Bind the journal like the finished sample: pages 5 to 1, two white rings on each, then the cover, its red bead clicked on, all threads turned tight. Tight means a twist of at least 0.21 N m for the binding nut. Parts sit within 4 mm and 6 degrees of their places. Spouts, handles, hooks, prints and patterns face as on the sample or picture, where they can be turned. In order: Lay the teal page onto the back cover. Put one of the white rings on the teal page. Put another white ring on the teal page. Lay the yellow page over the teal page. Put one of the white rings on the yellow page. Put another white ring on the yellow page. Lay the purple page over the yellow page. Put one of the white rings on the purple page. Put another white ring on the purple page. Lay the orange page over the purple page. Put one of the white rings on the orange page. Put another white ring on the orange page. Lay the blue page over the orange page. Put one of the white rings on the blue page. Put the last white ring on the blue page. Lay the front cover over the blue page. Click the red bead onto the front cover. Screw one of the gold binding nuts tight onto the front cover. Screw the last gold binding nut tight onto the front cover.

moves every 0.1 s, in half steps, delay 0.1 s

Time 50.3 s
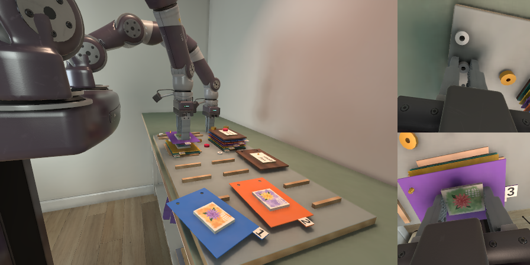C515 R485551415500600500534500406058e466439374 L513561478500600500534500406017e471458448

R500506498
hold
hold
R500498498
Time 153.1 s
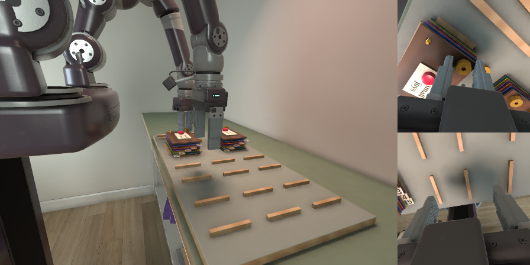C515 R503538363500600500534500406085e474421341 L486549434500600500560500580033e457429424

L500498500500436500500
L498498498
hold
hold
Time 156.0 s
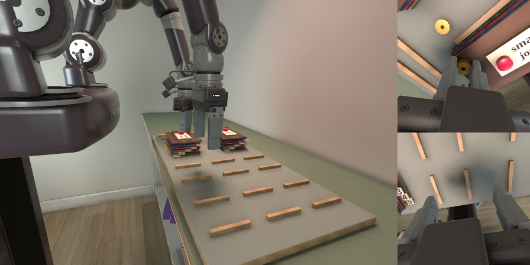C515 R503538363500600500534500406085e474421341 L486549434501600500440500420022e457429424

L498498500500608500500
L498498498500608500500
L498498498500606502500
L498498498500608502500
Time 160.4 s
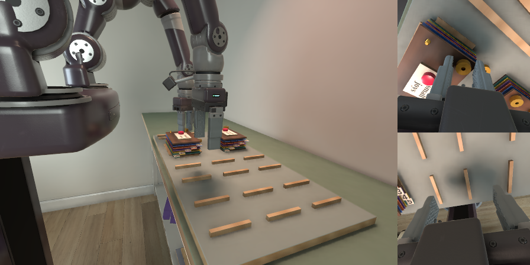C515 R503538363500600500534500406085e474421341 L486549434500600500568500573033e457429424

hold
hold
hold
L498498500500524498500
L498498500500568498500
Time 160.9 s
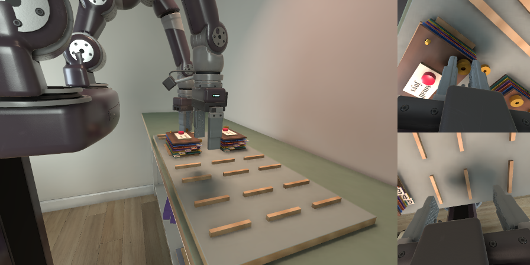C515 R503538363500600500534500406085e474421341 L486549434500600500568501573022e458429424

L498498498500600500500
L498498498500610500500
L498498500500610498500
L498498498500610500500
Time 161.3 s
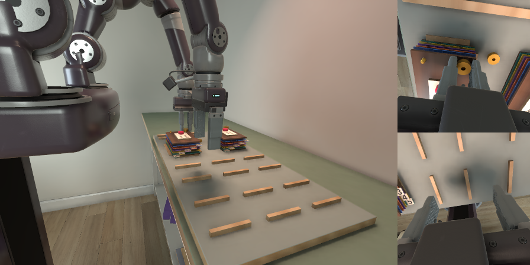C515 R503538363500600500534500406085e474421341 L486549434500600500598500518022e457429424

L498498498500610500500
L498498500498612500500
L498498500498614500500
L498498498500614500500
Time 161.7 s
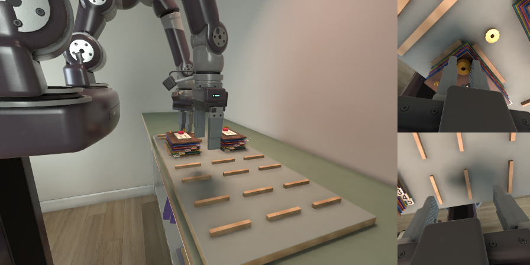C515 R503538363500600500534500406085e474421341 L486549434500600500587500450022e457429424

L498498498500614500500
L498498498500614500500
L498498498500616500500
L498498500500616500500
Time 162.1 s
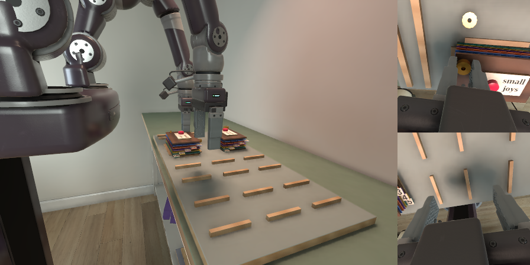C515 R503538363500600500534500406085e474421341 L486549434500600500514500401022e457429424

L498498500500616500500
L498498500500618500500
L500498498502618500500
L500498498500616500500
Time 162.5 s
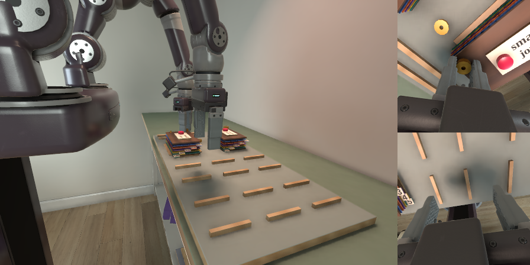C515 R503538363500600500534500406085e474421341 L486549434500600499437500422023e457429424

L498498498500594500500
L498498498500548500500
hold
L498498498
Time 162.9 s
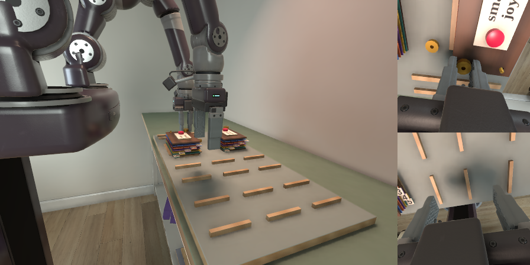C515 R503538363500600500534500406085e474421341 L486549434500600500404500470022e457429424

hold
L498498498500506500514
hold
hold
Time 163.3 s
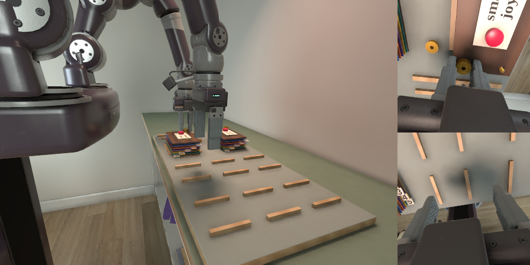C515 R503538363500600500534500406085e474421341 L486549434500600500404500471025e457429424

hold
L498498500500480500500
L498498500500442500500
L498496498500416500500
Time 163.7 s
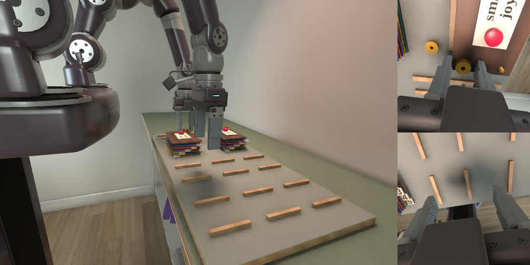C515 R503538363500600500534500406085e474421341 L486549434500600500405500468036e457429424

L500496498500406500500
L500496498500406500500
L498496500500406500500
L498496500500406500500
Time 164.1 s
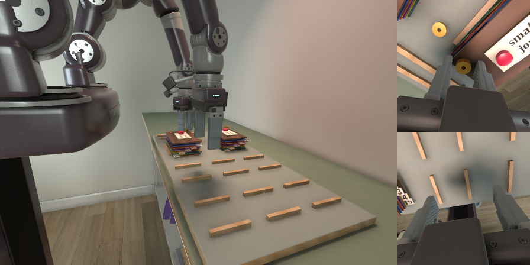C515 R503538363500600500534500406085e474421341 L486548434500600500445500417036e457429424

L498496498500406500500
L498496498500404500500
L500496498500404500500
L500488500500426500500
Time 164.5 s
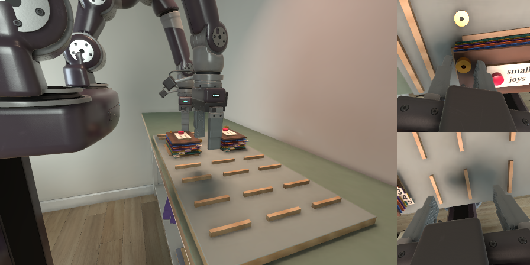C515 R503538363500600500534500406085e474421341 L486548434500600500503500400036e457428424

L500476500500464500500
L506468501500484500500
L514470503500482500500
L523480506500474500500
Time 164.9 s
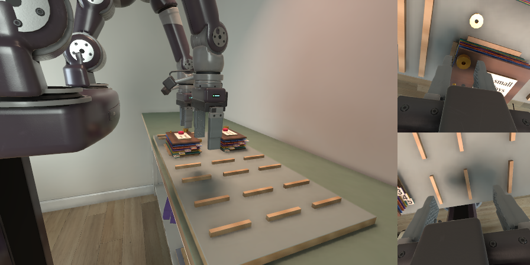C515 R503538363500600500534500406085e474421341 L487544435500600500547500411036e455426423

L529496509500468500500
L533504509500464500500
L533506509502462500500
L531508507502462500500
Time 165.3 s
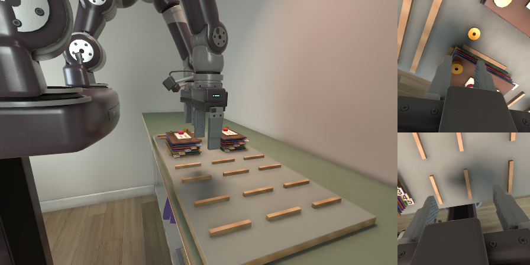C515 R503538363500600500534500406085e474421341 L493542436500600499566500425036e457427424

L529512507500464500500
L521520506500472498500
L512532503500484498500
L504538502
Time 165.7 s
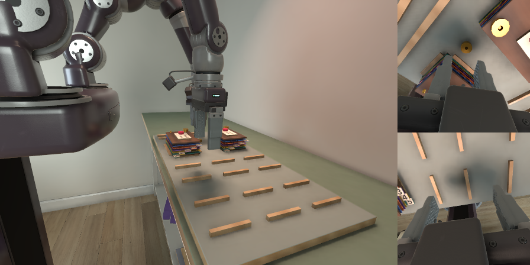C515 R503538362500600500534500406085e474421341 L499545438500600500583500444036e462431425

L502536500
L500526498
hold
hold
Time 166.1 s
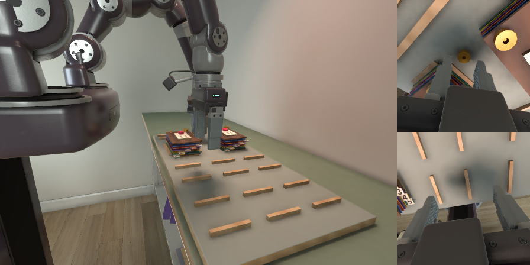C515 R503538363500600500534500406085e474421341 L500553438500600500584500446036e465437426

hold
L498504500500494500500
L498512500500486500500
L500520500500478500500
